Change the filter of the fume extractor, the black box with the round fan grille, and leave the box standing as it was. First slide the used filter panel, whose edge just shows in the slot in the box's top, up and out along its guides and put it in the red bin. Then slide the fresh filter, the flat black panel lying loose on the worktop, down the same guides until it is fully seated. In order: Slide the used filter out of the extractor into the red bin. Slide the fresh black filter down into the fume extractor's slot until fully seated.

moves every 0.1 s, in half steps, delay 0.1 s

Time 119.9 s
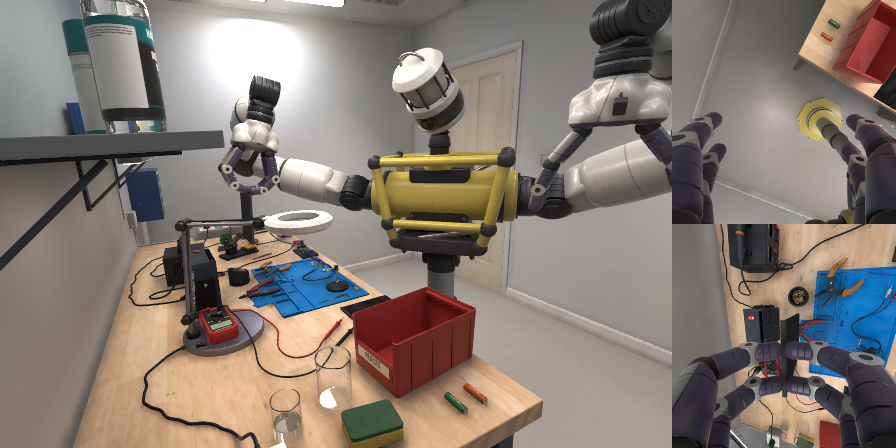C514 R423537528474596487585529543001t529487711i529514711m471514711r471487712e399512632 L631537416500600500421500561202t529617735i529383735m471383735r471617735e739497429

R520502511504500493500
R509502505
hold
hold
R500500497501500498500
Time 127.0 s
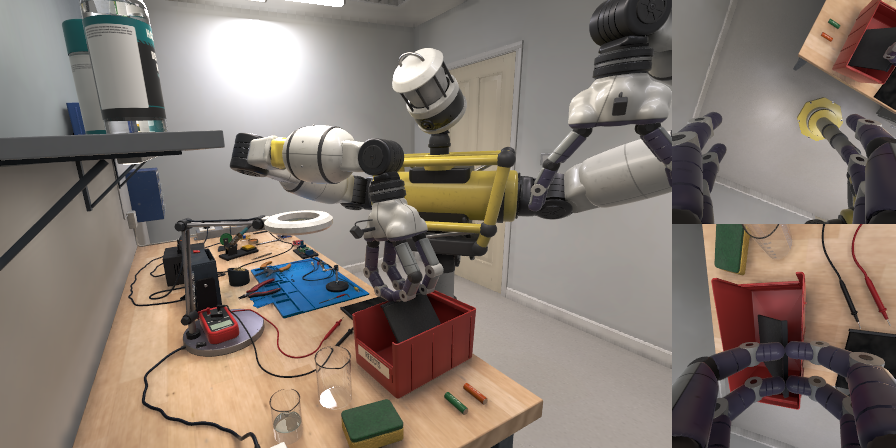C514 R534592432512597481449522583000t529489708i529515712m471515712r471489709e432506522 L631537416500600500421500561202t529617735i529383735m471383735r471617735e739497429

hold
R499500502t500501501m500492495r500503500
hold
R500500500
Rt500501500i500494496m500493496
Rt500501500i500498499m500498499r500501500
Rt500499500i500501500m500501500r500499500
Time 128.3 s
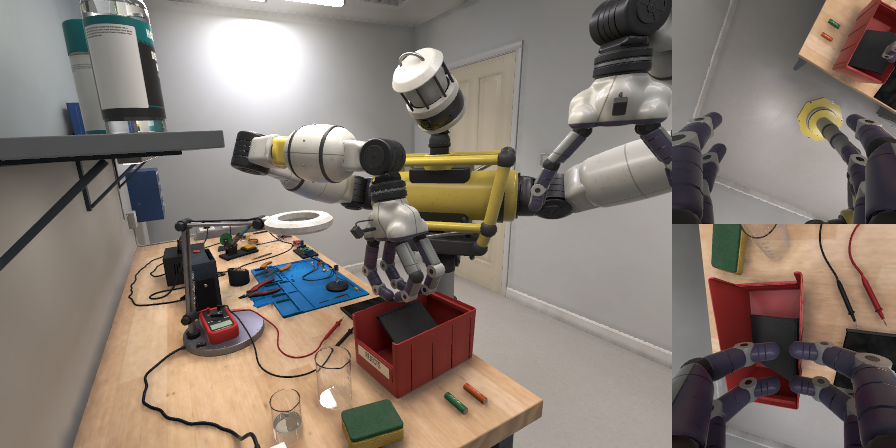C514 R533592433511598482449521584014t529481710i529521711m471521711r471481710e433505522 L631537416500600500421500561202t529617735i529383735m471383735r471617735e739497429

hold
R500496500
R502484501
R503472503
R507456504
R513446506
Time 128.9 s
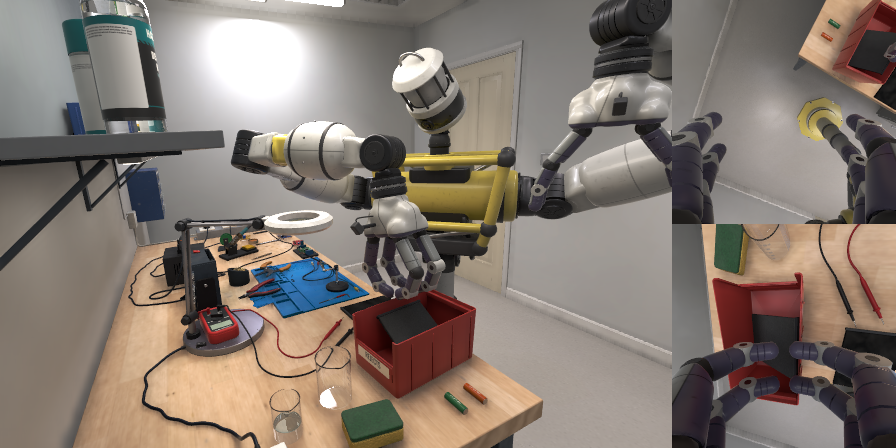C514 R534589433511598482449521584015t529480710i529521711m471521711r471480711e433504522 L631537416500600500421500561202t529617735i529383735m471383735r471617735e739497429

R519442508
R519450508
R516464506
R509480505
R503492503
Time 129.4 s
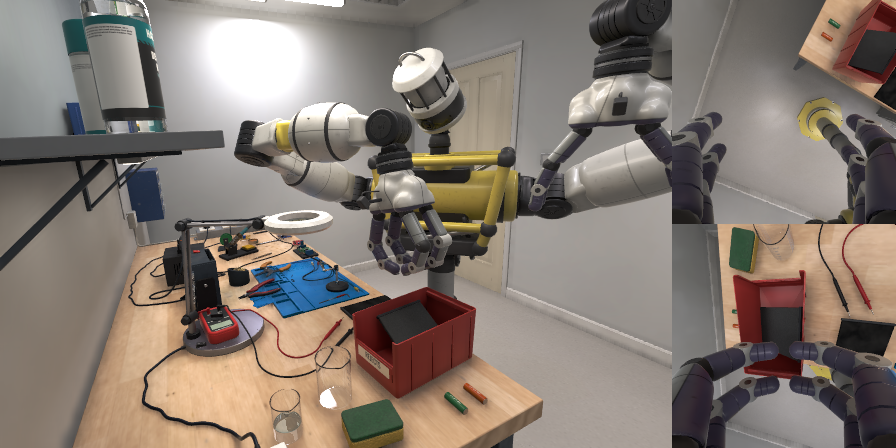C514 R538575435510598482449521584015t529480710i529521711m471521711r471480711e437497523 L631537416500600500421500561202t529617735i529383735m471383735r471617735e739497429

hold
hold
hold
R498500509t500488501i500511500m500511500r500488500
R494502523502500501500t500482505i500523513m500523513r500476513
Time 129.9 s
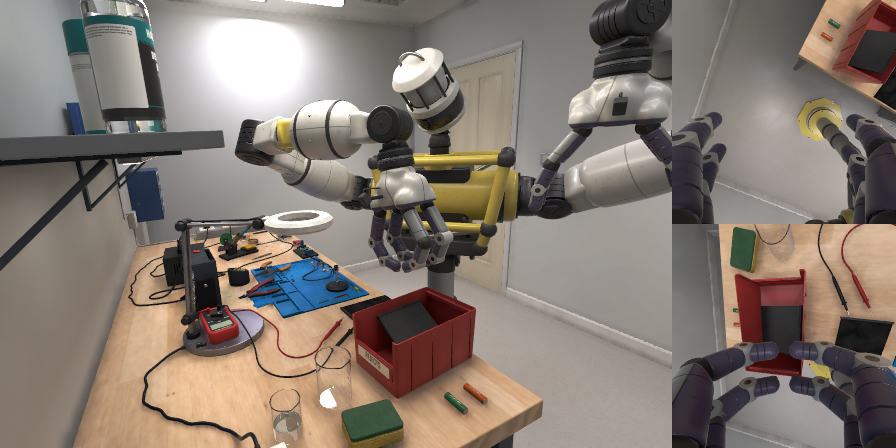C514 R538574435511598482449521584016t529480710i529521711m471521711r471480711e437497523 L631537416500600500421500561202t529617735i529383735m471383735r471617735e739497429

R487504544506502502500t500477519i500530523m500530523r500470523e488486521
R482504563507504504500t500467522i500528517m500528517r500472517e484484529
R479504579509506505500t500462515i500531508m500531508r500470508e479488532
R474506588512506505500t500461505i500539503m500539503r500461503e478490533
R473508589513506506500t500470500i500533502m500533502r500467502e479486535
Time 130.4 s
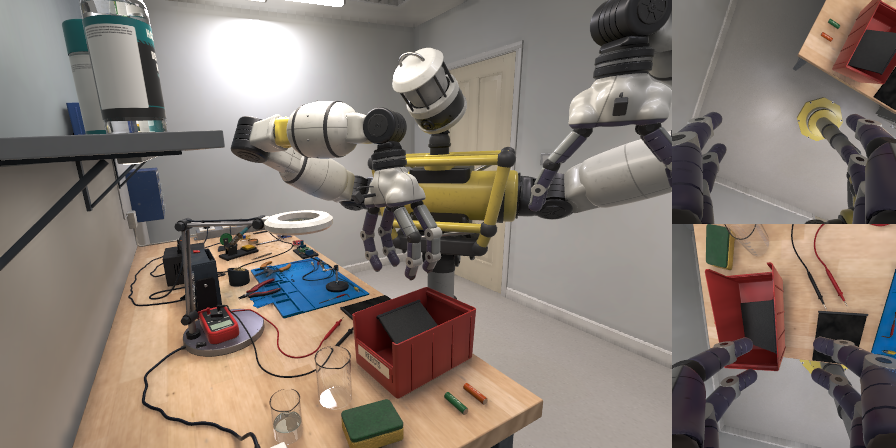C514 R534576451507599486452516586112t529429736i529567734m471567733r471433733e432494530 L631537416500600500421500561202t529617735i529383735m471383735r471617735e740497429

R473510592515506507500i500519500
R475510591515506507500
R474512588515504507500t500498500
R474522572513504506500t500500499
R478534552512504505500
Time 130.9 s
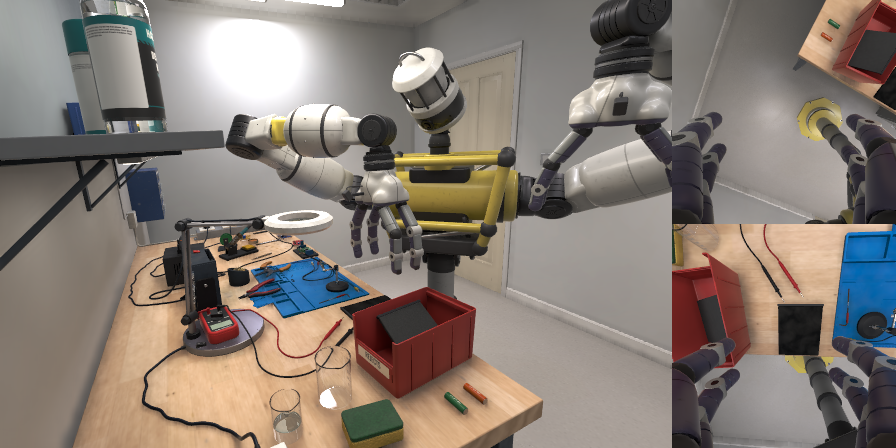C514 R528578473502600494456506589162t529406735i529594735m471593735r471407735e426492540 L631537416500600500421500561202t529617735i529383735m471383735r471617735e740497429

R481550529510502503500e490516500
R484562510t500500501e492522491
R487568500e491530485
R488572495e491534485
R487568494e492532488
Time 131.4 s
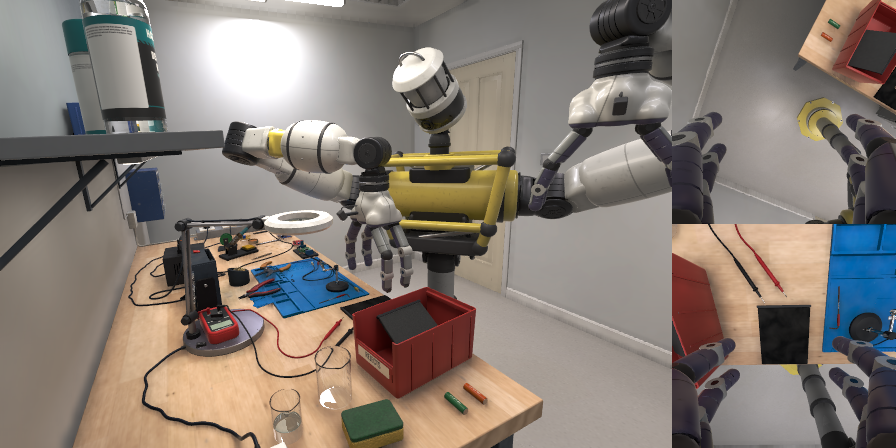C514 R522594480500600500457500590162t529406735i529594735m471594735r471407735e422497541 L631537416500600500421500561202t529617735i529383735m471383735r471617735e740497429

R488562495
R493548496
R496534499
R497516497
R498506499
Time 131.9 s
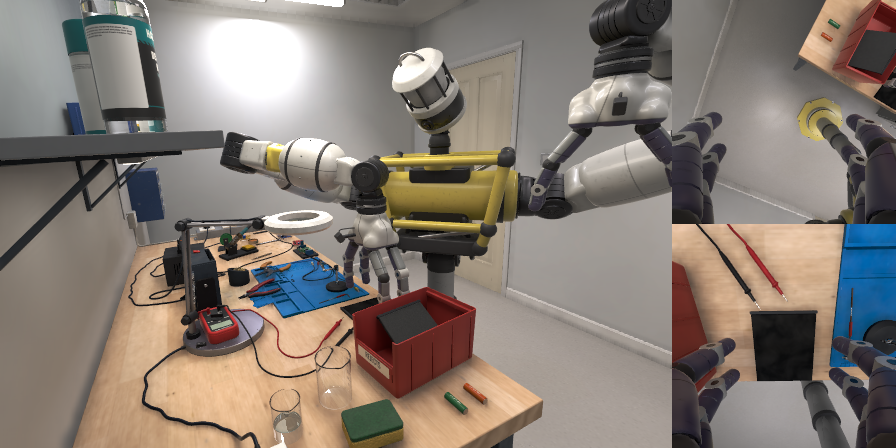C514 R520607479500600500457500590162t529406735i529594735m471594735r471407735e420504538 L631537416500600500421500561202t529617735i529383735m471383735r471617735e739497429

hold
hold
hold
R500504500t500512500i500488500m500489500r500512500
R499510502
R500518503i500488500m500489500r500512500
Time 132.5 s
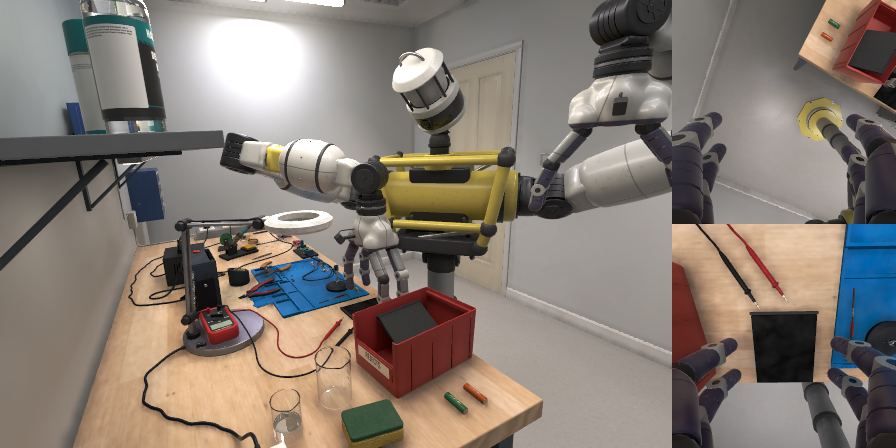C514 R520608479500600500457500590148t529414735i529587735m471588735r471413735e419505538 L631537416500600500421500561202t529617735i529383735m471383735r471617735e739497429

R500524503t500504499i500488500m500488500r500512500
R500528500t500503500i500489500m500488500r500511500
R500530500t500505500i500495500m500495500r500505500
R502528501t500508500i500497500m500496500r500503500
R500524503t500498500i500497500r500503500e501504496
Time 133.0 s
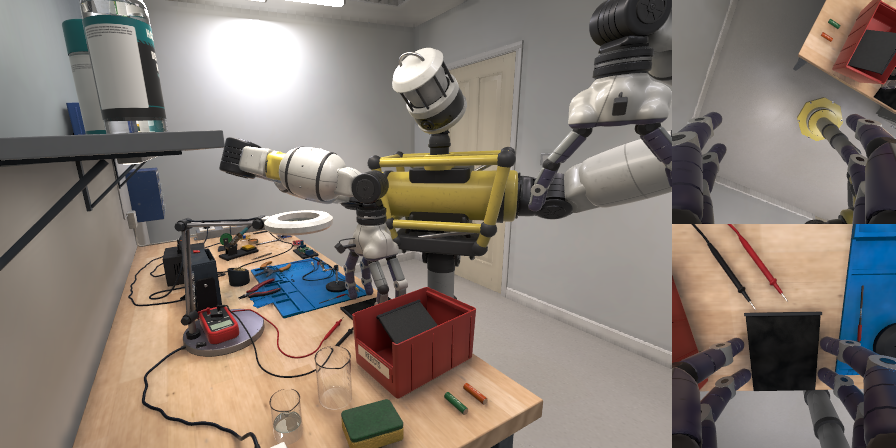C514 R520615480500600500457500590124t529423735i529573734m471573735r471428735e419508536 L631537416500600500421500561202t529617735i529383735m471383735r471617735e739497429

R500516503t500499500i500491500m500492500r500508500
R500510500t500503500i500499500m500499500r500501500
hold
R500508500t500505500m500501500
Rt500501500i500494500m500495500r500505500
Rt500503500i500490500m500490500r500508500
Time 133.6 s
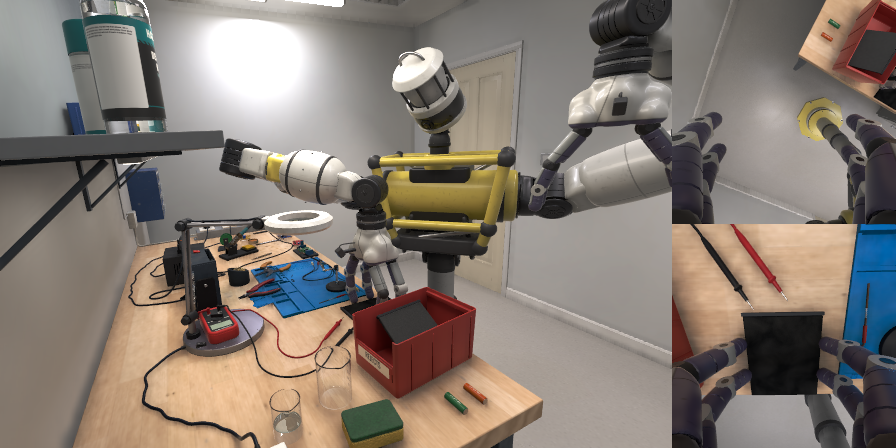C514 R520618480500600500457500590119t529426735i529571734m471572734r471429734e419509536 L631537416500600500421500561202t529617735i529383735m471383735r471617735e739497429

R504508501500496500500
R510508500500492500500t500505500r500509500
R516508500500486500500
R521508499500480500500
R524508499500474500500i500491500
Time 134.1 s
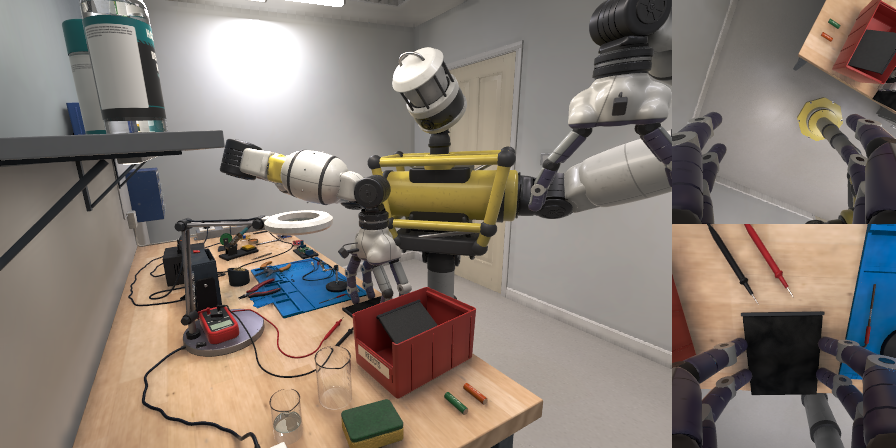C514 R522618480500600500451500587117t529427735i529570734m471570735r471429734e420510534 L631537416500600500421500561202t529617735i529383735m471383735r471617735e739497429

R524508499500468500500
R520508501500460500500
R514508501500448500500i500492500
R507510501502438501500i500496500m500496500r500505501e503518487
R504510501502430501500i500494500m500496500r500506501e500518490
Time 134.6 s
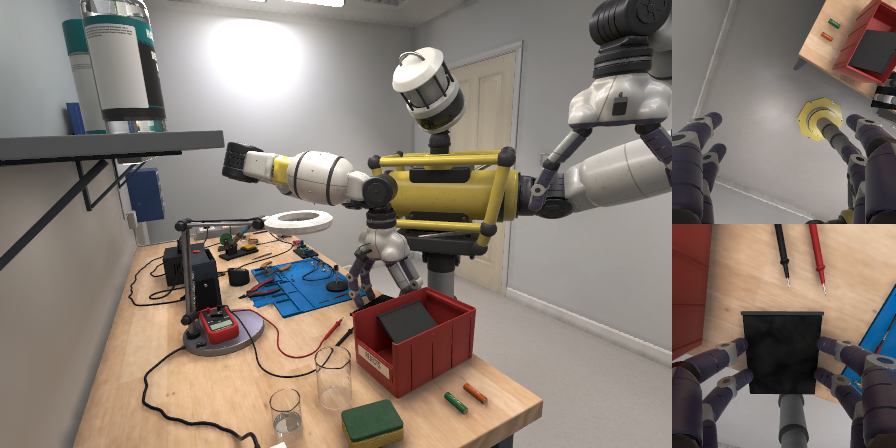C514 R527617479500600499423501563113t530428735i529567734m471567735r471432734e422512530 L631537417500600500421500561202t529617735i529383735m471383735r471617735e739497429

R502510501502424501500t500502500i500496500m500497500r500505501e496522492
R497512503502422501500r500504500e496524492
R497512503500424503500t500501500i500497500m500498500e500522490
R500510503500424503500i500498500m500499500r500503500e500520490
R502510501500422503500e502522488
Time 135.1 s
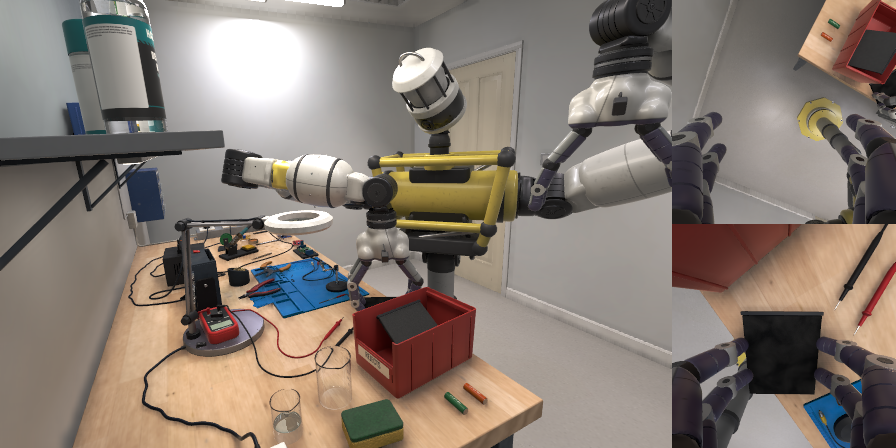C514 R528617479501600500400501500112t530428735i529567734m471567735r471431734e421517529 L631537417500600500421500561202t529617735i529383735m471383735r471617735e739497429

R499512502500420503500e500520490
R499510502499422502500e498522493
R500510500499424502500e498522493
R500512500500422503500t500501500e500522490
R499510502500424503500i500499500e502518491
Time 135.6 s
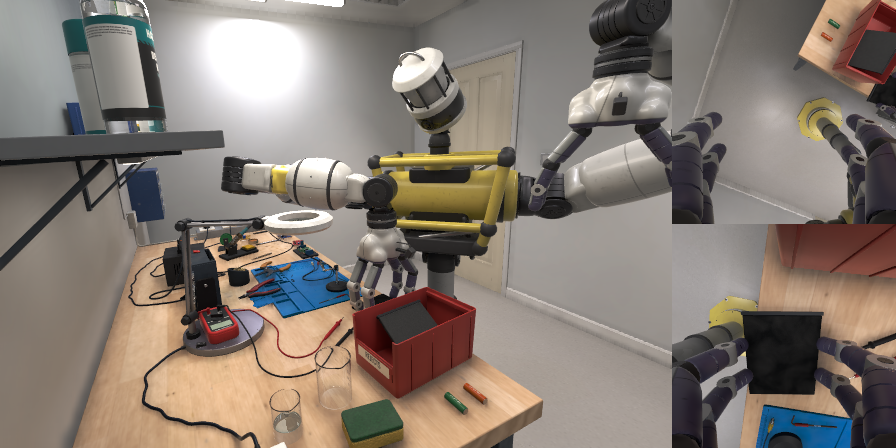C514 R528617479501600500425501434113t530428735i529567734m471567734r471431734e420522528 L631537417500600500421500561202t529617735i529383735m471383735r471617735e739497429

R502510501499422502500t500501500e501518493
R503510503499424502500t499500500e502518491
R503510503499424502500t500499500r500502501e502520491
R503510503499424502500e501518493
R502510501499424502500m500499500e501518493
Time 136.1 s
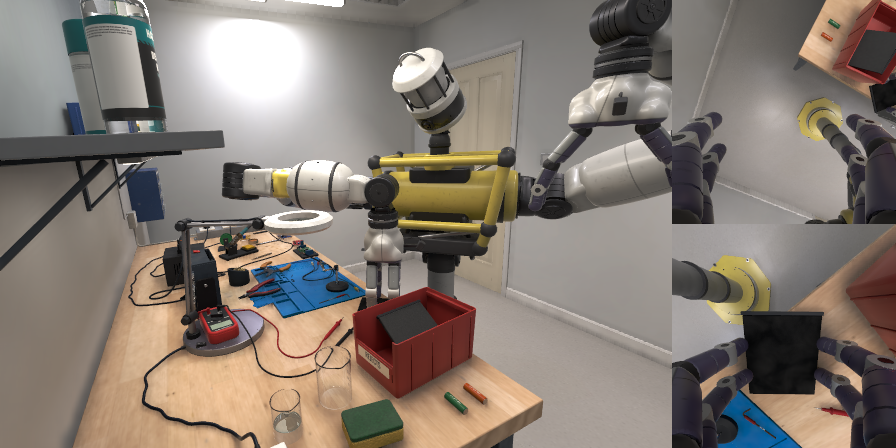C514 R528617480500600501486501401113t529428735i529567734m471567734r471431734e420527526 L631537416500600500421500561202t529617735i529383735m471383735r471617735e739497429

R502510501498430499500t500501500e497522497
R502510501498444499500e494518501
R499510502497460500500
R500510500497474500500
R500510500498486499500
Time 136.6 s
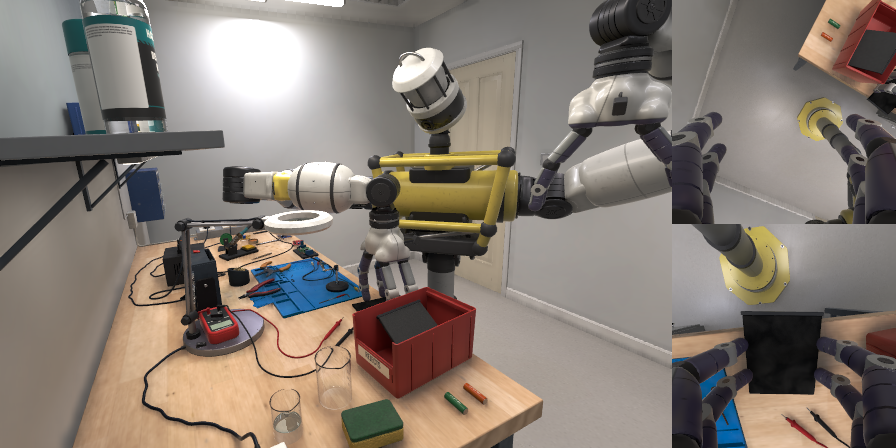C514 R529617480499600500536501407113t530428734i529567734m471567734r471431734e420530525 L631537416500600500421500561202t529617735i529383735m471383735r471617735e739497429

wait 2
Rm500500501
Rt500496501i500504501m500505501r500498501
Rt500489500i500513501m500514500r500488501
Rt500485500i500520501m500519500r500482501
Rt500489499m500515499r500481500
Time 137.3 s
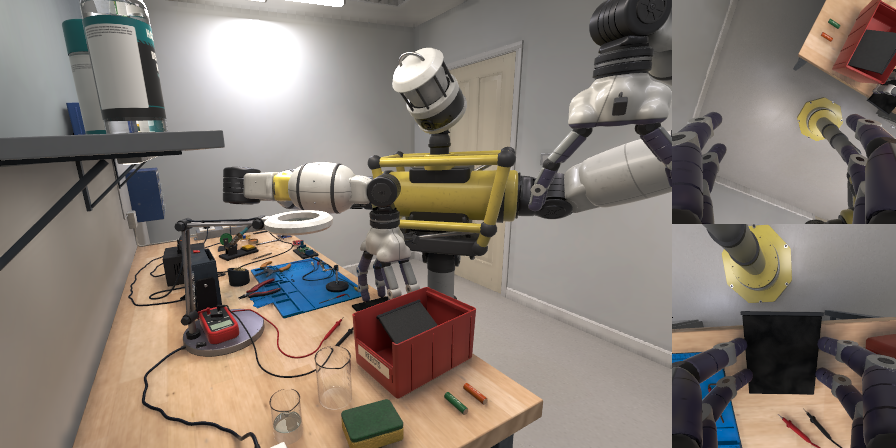C514 R529618480499600501539501408123t530423735i529572735m471572735r471430734e421530525 L631537416500600500421500561202t529617735i529383735m471383735r471617735e739497429

Rt500495500r500482500
Ri500503499r500486499
Rt500499500r500491499
Rt500501500r500496500
hold
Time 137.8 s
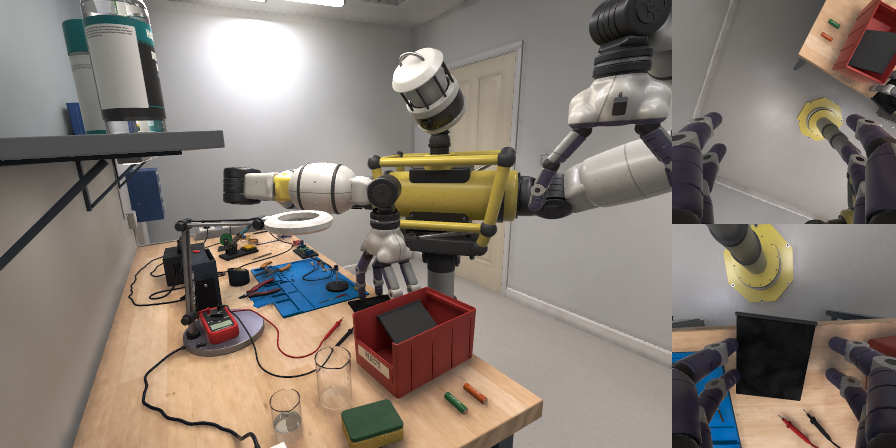C514 R529618480499600501540502408151t530411734i529587735m471587734r471408734e421530524 L631537416500600500421500561202t529617735i529383735m471383735r471617735e739497429

Rr500498501
R497502500r500499501
R498498499t500502500r500500501
R500492500t500502500
R502484501r500502500
R509478505501500493500r500503500
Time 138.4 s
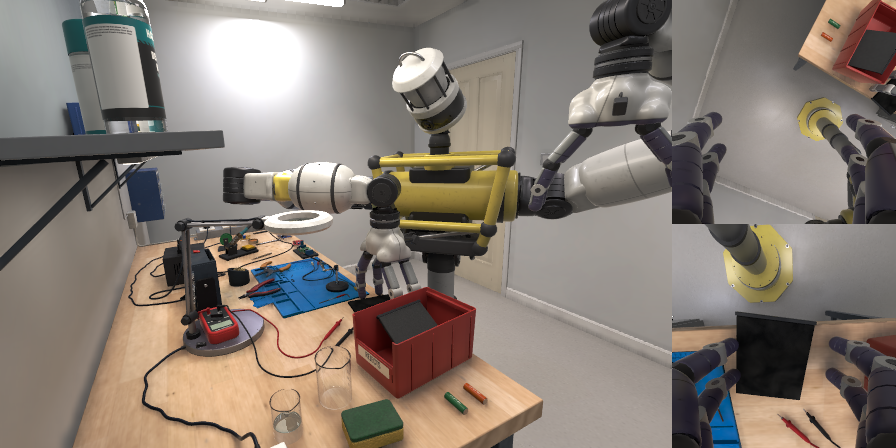C514 R529617480499600501540501408150t530412734i529588734m471587734r471408735e421530525 L631537416500600500421500561202t529617735i529383735m471383735r471617735e739497429

R519480508505502488500t500499500r500503500
R531486513507502482500r500502500
R542492519508502478500r500502500
R549498522510502475500e484534510
R552500522512504473500
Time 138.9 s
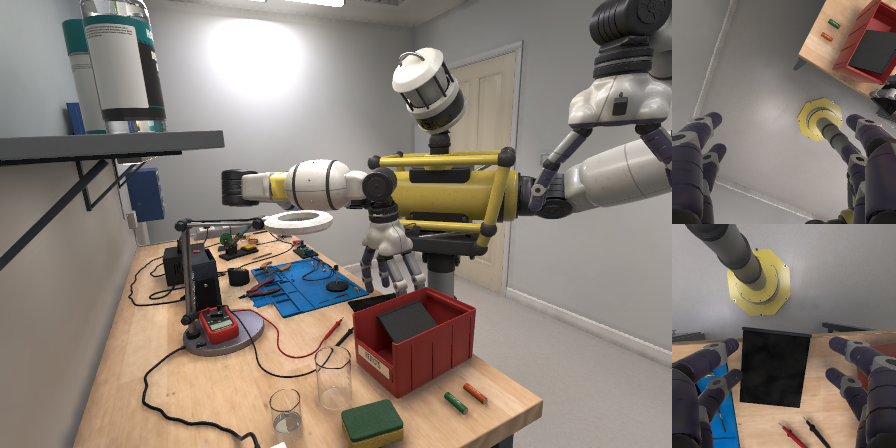C514 R536613483511599505539500408150t530412734i529588734m471587734r471411735e418533527 L631537416500600500421500561202t529617735i529383735m471383735r471617735e739497429

R552504522510504475500
R546508520508502478500
R540514517506500484500
R531518513503500490500
R521522509502500494500
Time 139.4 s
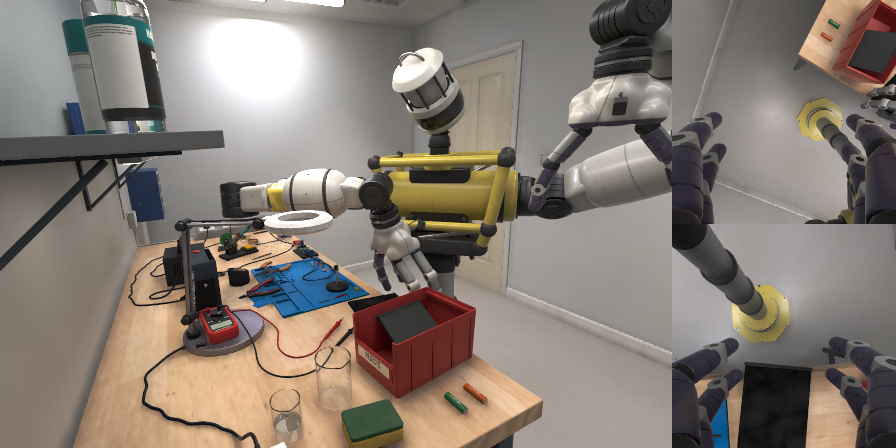C514 R549614489530595511537500407150t530412734i529588734m471587734r471412735e417542527 L631537416500600500421500561202t529617735i529383735m471383735r471617735e739497429

R511520506
R506516502
R503514500
hold
R498504499
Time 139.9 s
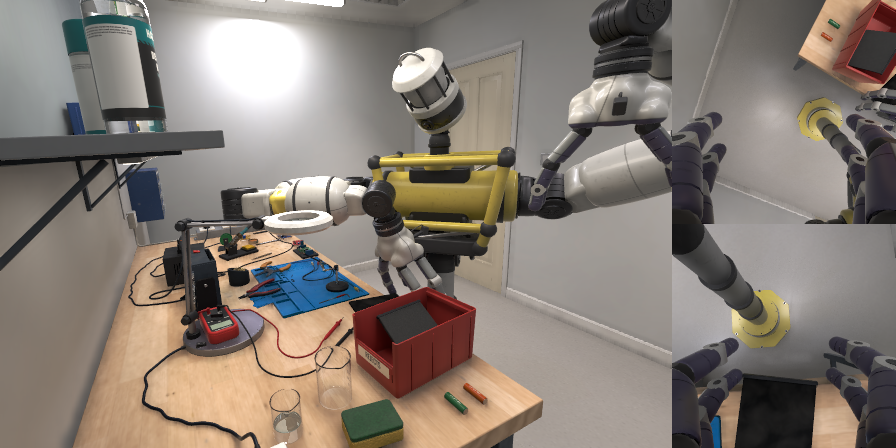C514 R553619490532594512537500407150t530412734i529588734m471587734r471412735e417546526 L631537416500600500421500561202t529617735i529383735m471383735r471617735e739497429

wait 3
Rt500498500i500502500m500503500r500498500
hold
Ri500502500
hold
R500496500e499490502
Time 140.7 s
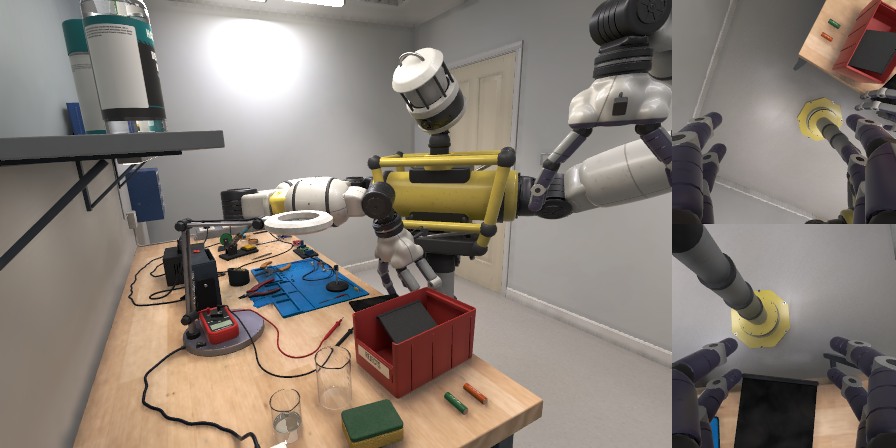C514 R553619490532594512537500407153t530410734i529590734m471590734r471410735e417547526 L631537416500600500421500561202t529617735i529383735m471383735r471617735e739497429

R500492500
R499484502
R497478500
R490476497499502504500
R481480495498504509500
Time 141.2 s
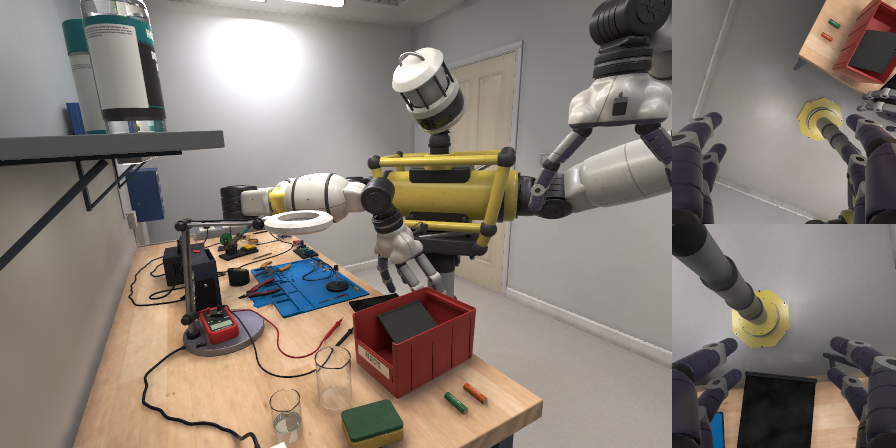C514 R552615490532594512536500407154t530410734i529590734m471590734r471410735e417544526 L631537416500600500421500561202t529617735i529383735m471383735r471617735e739497429

R468486495497504513500
R454490490496506517500
R445494488493506521500
R442498486492506522500e502454510
R443500487494508523500
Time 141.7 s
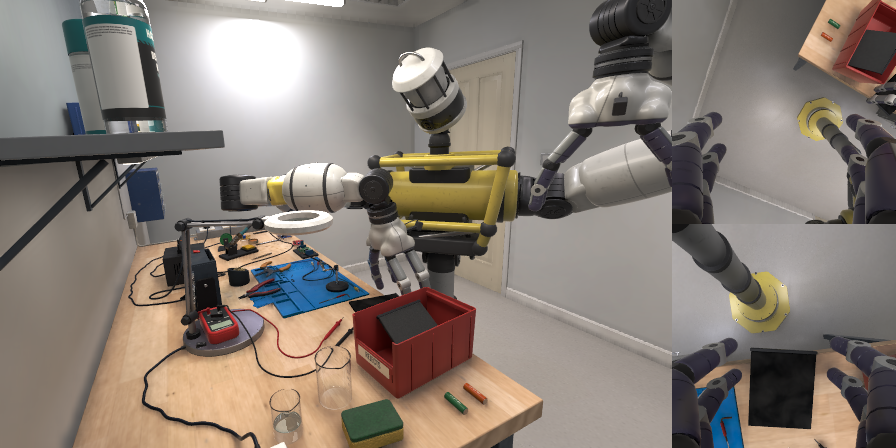C514 R540612488519598506531500405154t530410734i529590734m471590734r471410735e416536528 L631537416500600500421500561202t529617735i529383735m471383735r471617735e739497429

R443498487492508525500
R451498488493506521500
R461500491496504517500
R474500494497504513500
R487500497498502509500
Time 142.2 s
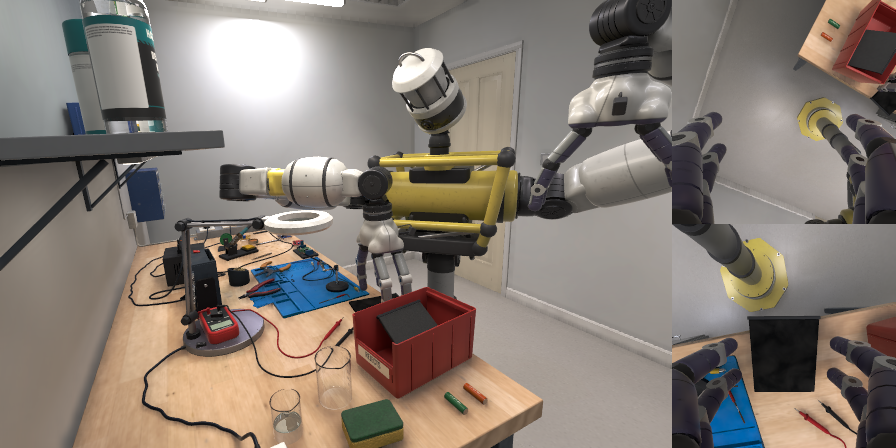C514 R527612484503600501526500403154t530410734i529590734m471590734r471410735e416528531 L631537416500600500421500561202t529617735i529383735m471383735r471617735e739497429

hold
hold
R500500500
hold
hold
R500502500t500513500i500488500m500487500r500512500
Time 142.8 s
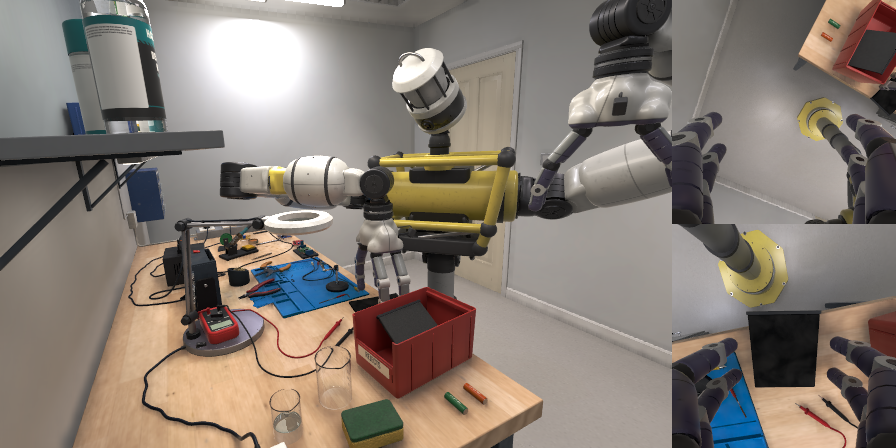C514 R526612484500600500525500403154t530410734i529590734m471590734r471410735e417527530 L631537416500600500421500561202t529617735i529383735m471383735r471617735e739497429

R500506500
R500512500t500510500i500488500m500487500r500512500
R500514500t500504500m500494500r500505500
R501516498i500495500m500494500r500505500
R501516498t500505500i500495500r500505500
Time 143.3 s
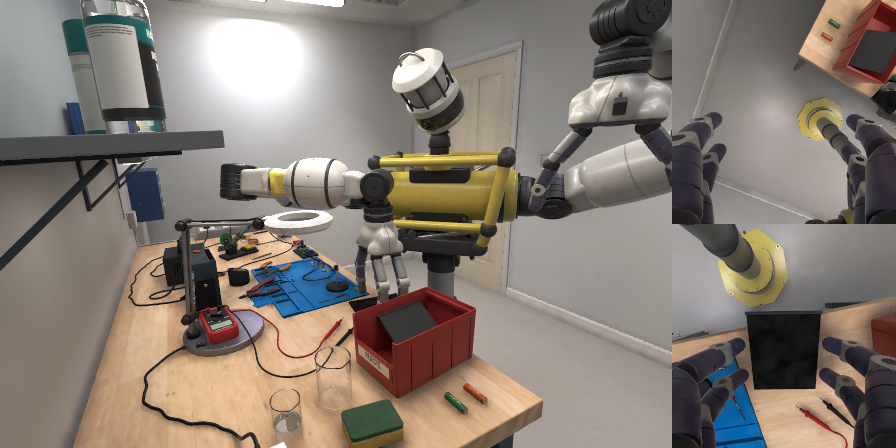C514 R525614484500600500525500403127t530424734i529576734m471575734r471424735e417528530 L631537416500600500421500561202t529617735i529383735m471383735r471617735e739497429

R500514500t500497500i500495500m500495500r500505500
R500510500t500501500i500491500m500492500r500509500
R500508500i500498500m500498500r500501500
R502506501t500506500i500495500m500495500r500505500
Rt500503500i500502500m500502500r500499500
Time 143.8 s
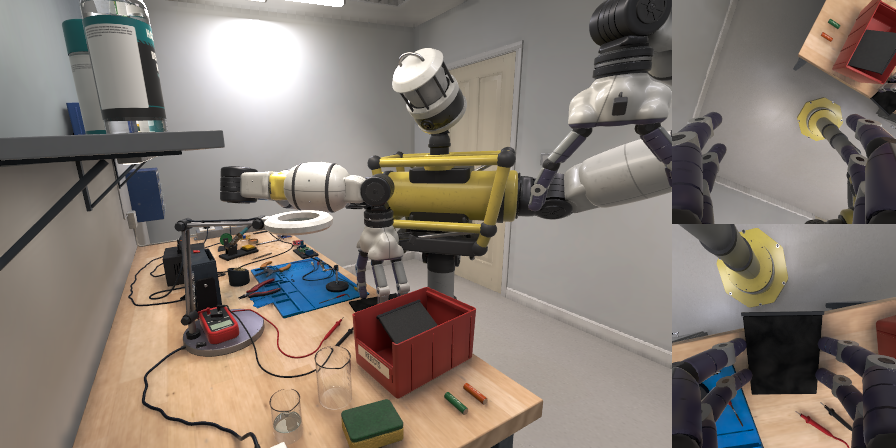C514 R526618484500600500525500403118t530426734i529570734m471569734r471429734e417530529 L631537416500600500421500561202t529617735i529383735m471383735r471617735e739497429

R500506500m500503500
Rt500502500
hold
R503506497500496500500i500502501m500502501e503498497
R507506495500490500500t500503501e506498492
R510506490500486500500e506502489
